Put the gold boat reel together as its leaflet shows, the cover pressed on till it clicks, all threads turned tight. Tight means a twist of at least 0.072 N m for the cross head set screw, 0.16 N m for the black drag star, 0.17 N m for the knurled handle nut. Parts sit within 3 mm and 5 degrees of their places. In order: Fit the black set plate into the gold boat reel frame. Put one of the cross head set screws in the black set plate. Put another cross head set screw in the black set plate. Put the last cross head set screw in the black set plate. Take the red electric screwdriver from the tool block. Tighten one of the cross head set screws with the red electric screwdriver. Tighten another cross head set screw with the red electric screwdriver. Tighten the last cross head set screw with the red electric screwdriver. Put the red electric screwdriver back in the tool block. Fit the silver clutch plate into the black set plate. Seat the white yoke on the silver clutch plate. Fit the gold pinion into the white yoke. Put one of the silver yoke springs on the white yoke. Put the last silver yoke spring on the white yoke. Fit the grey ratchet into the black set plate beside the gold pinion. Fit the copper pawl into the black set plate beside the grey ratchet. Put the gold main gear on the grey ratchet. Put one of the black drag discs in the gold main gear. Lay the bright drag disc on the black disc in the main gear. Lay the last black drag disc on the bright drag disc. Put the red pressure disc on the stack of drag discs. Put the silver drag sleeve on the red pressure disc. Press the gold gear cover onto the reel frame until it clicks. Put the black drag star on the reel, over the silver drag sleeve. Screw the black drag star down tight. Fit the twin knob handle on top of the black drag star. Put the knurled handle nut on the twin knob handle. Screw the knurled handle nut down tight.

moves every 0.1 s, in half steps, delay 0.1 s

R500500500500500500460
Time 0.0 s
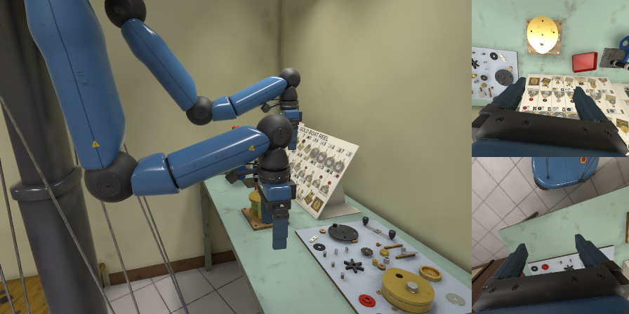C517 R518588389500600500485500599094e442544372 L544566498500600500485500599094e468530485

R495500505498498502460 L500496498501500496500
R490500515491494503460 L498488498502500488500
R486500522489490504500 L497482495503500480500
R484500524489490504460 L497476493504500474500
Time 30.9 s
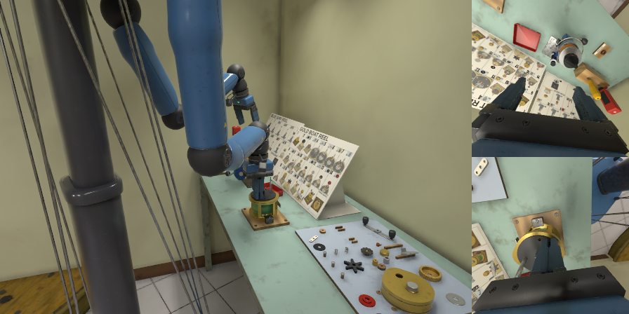C517 R516606475500600500404500472005e484544402 L512557560523596518437500578094e442537504

hold
R500504502
R498502502
hold
R498502500
R498502498
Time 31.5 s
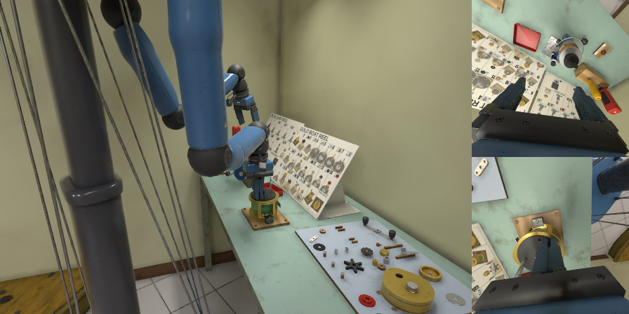C517 R516606475500600500404500472005e484544402 L512558560523596518437500578094e442537504

hold
R500502498
R502502498
R504502501
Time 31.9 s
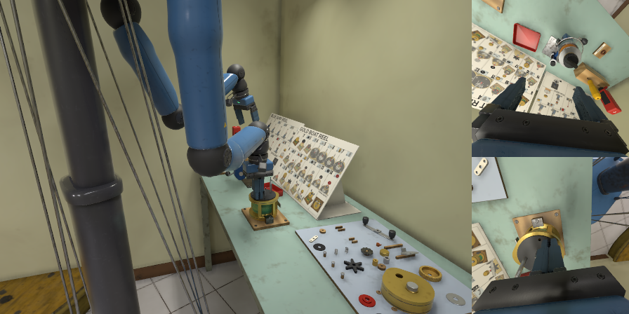C517 R516606475500600500404500472005e484544402 L512558560523596518437500578094e442537505

R502502502
R501502504
R499502504
R497502503
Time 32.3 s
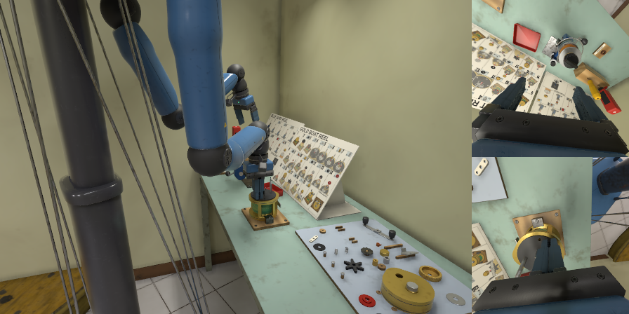C517 R516606475500600500404500472005e484544403 L512557560523596518437500578094e442537504

R496502501
R496502499
R497502497
R499502496
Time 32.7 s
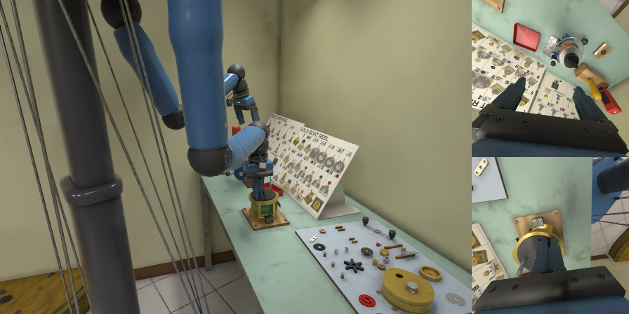C517 R516606475500600500404500472005e484544402 L512558560523596518437500578094e442537504

R503502497
R504502499
R504502501
R501502504
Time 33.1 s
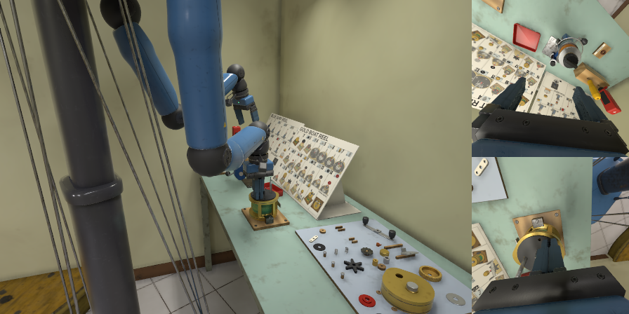C517 R516606475500600500404500471005e484544402 L511558560523596518437500578094e442537505

hold
R499502506
R497502503
R496502501
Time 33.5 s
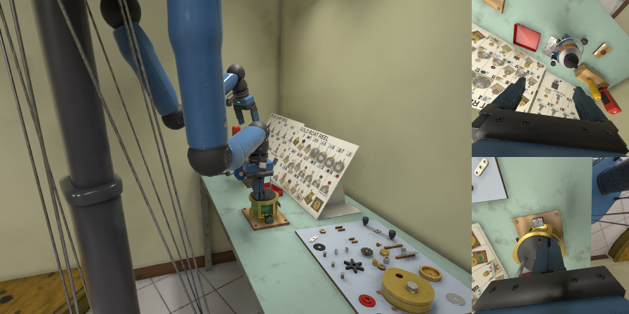C517 R516606475500600499404500472005e484544403 L512558560523596518437500578094e442537504

hold
R498504500
R500506500
hold
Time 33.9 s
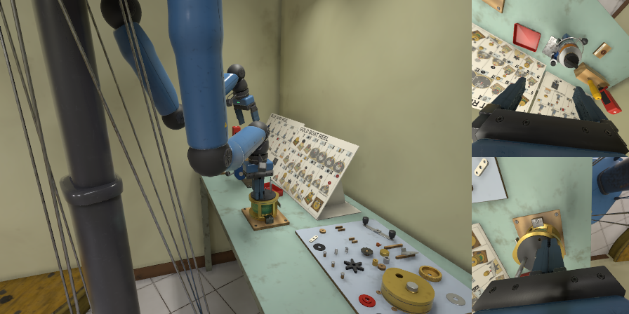C517 R516606475500600500404500472005e484544402 L512558560523596518437500578094e442537504

hold
hold
hold
R498504502
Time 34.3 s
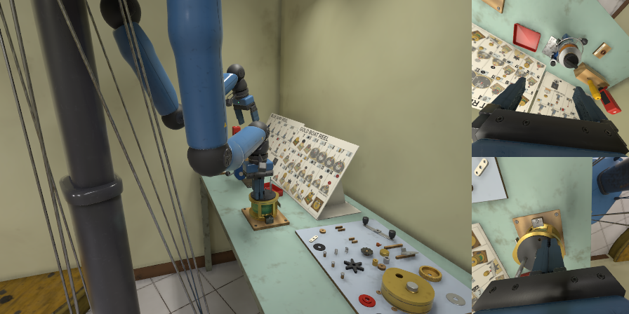C517 R516606475500600500404500472005e484544402 L512558560523596518437500578094e442537504

R496502499
R497502497
R498502498
R502502498
R504502499
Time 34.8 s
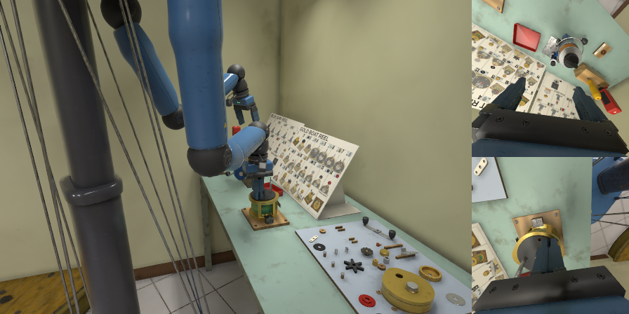C517 R515606475500600500404500472005e484544402 L512558560523596518437500578094e442537505

R504502501
R503502503
R501502504
R499502506
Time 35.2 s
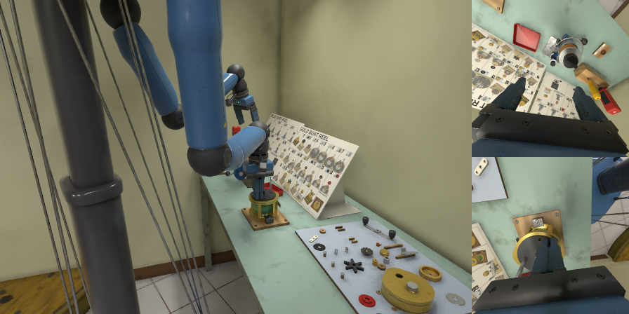C517 R516606475500600500404500471005e484544402 L511557560523596518437500578094e442537505

R497502503
R496502501
R496502499
R497502497
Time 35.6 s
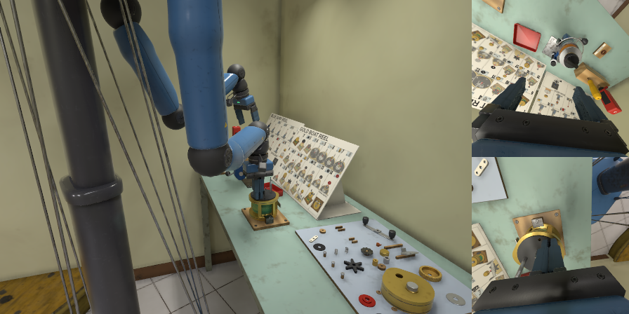C517 R516606475500600500404500472005e484544402 L512558560523596518437500578094e442537504

R499502496
R501502496
R504502499
R504502501
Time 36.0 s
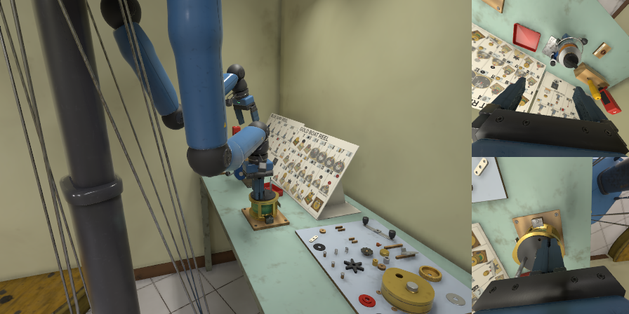C517 R515606475500600500404500471005e484544402 L512558560523596518437500578094e442537505

R503502503
R501502506
R499502506
R497502505
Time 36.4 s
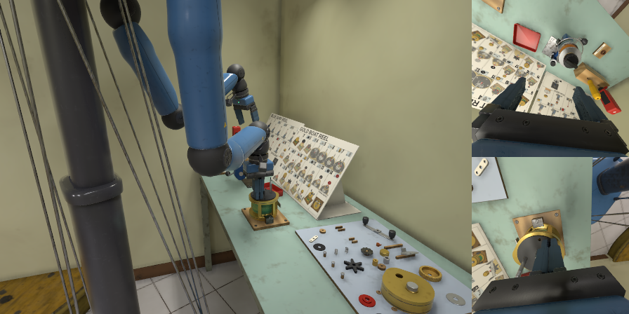C517 R516606475500600500404500472005e484544403 L512557560523596518437500578094e442537504

R495502503
R494502499
R495502497
R499502496
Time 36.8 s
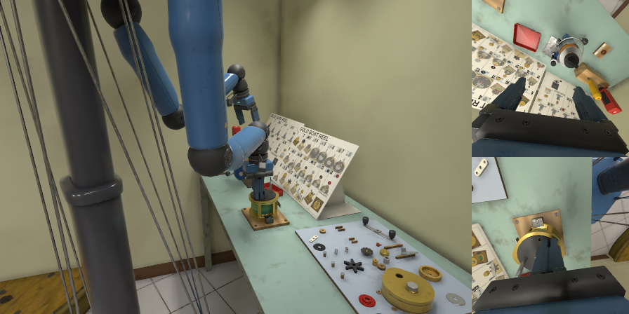C517 R515606475500600500404500472005e484544402 L512558560523596518437500578094e442537504

R503502497
R505502497
R506502499
R503502503
